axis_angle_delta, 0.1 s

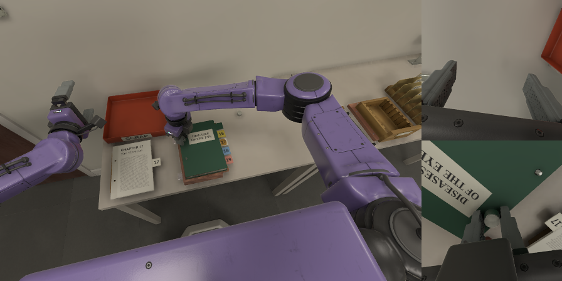R 485 17 78, 0 0 -100, -81 59 0, 26. L 573 293 261, 99 0 -15, -15 0 -99, 94. Base. Head -12 60. Camera 115 -13 685, 48 -11 -87, -21 -98 0

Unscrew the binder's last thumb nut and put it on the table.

right position: -0.1 -0.1 -0.1; rotation: 0.03 0.00 -1.00 0.1; gripper: 3.2
left position: 0.0 0.0 0.0
base: 0.0 0.0 0.0
